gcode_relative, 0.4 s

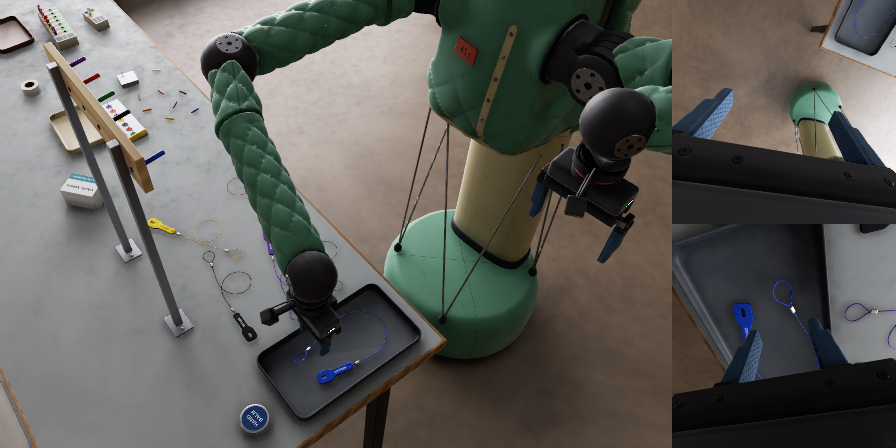R 805 163 867, 0 0 -100, -11 -99 0, 54. L 538 449 1231, 0 0 -100, 0 -100 0, 110. Camera 1201 650 1967, -44 -47 -77, -73 68 0

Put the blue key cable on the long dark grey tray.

T1 G91 G1 X-47.8 Y5.5 Z75.0 A0.2 B0.0 C0.1 S88.4
T2 G91 G1 X-0.5 Y0.0 Z0.2
